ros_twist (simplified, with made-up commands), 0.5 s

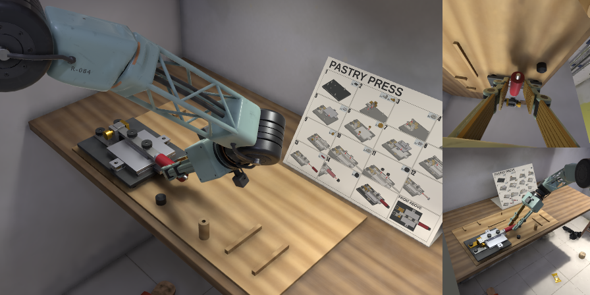R 968 -125 82, 1 76 -66, -100 1 0, 38. Base. Camera 382 -864 844, 56 57 -60, 71 -70 0

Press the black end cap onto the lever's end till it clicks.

twist: {linear: {x: 0.000, y: 0.000, z: 0.045}, angular: {x: -0.01, y: -0.01, z: 0.00}}
gripper: {position: 0.038}
cmd_vel: {linear: {x: 0.000, y: 0.000}, angular: {z: 0.000}}
